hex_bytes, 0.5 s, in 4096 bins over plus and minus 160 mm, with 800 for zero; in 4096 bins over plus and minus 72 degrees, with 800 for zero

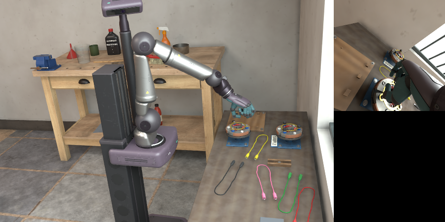R 276 740 1564, 5 100 -5, 96 -6 -28, 11, tips 18 28 106, 17 66 108, 7 43 71, -9 40 62, -21 39 56. Base. Camera 829, -4 39 92, 99 10 0

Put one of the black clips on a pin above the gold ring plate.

C855C18F28418237F3E0C8008008008008008007F37FF8108017FE82A7FA80181A800800800
